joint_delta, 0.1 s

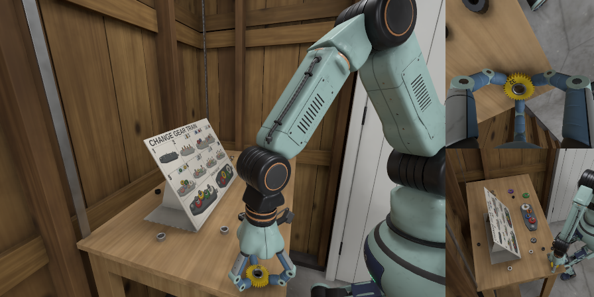R joints -38 20 114 -12 38 -69, 327 269 8, 0 0 -100, -43 90 0, 45, tips 0 -32 135, 26 14 133, -26 15 133. Torso joints 155. Base. Camera 275 620 404, 33 -90 -29, -94 -33 -2

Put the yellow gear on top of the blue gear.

R514468504511525474485t500508497i489494495m512493494 B500500500
